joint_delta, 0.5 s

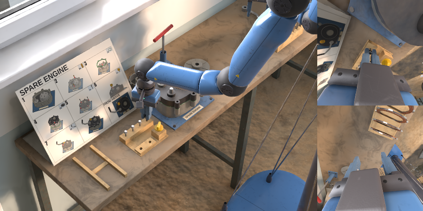R joints 21 6 104 0 -110 44, 440 -356 187, 0 0 -100, -91 -42 0, 64. L joints 12 13 71 0 -84 -86, 502 307 59, 0 0 -100, -96 -27 0, 9. Torso joints 830. Base. Camera -382 1313 1402, 46 -56 -70, -78 -63 0

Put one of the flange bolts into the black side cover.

R501500501500500499500 L499490567500443501491 B500500500
